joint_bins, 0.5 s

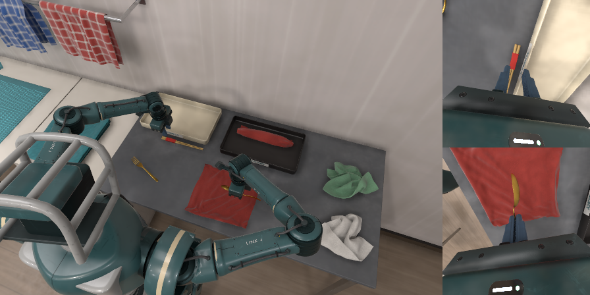R joints 100 61 -114 116 -93 74 -36, 400 -272 98, 0 -1 -100, 100 -1 0, 2. L joints 90 20 -105 65 92 -71 136, 593 130 84, 11 0 -99, 99 1 11, 26. Torso joints 444. Base. Camera -61 -393 1122, 52 21 -83, 34 -94 -3

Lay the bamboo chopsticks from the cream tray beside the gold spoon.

128 128 128 128 128 128 128 0 117 120 121 116 126 141 125 61 128 128 128 128
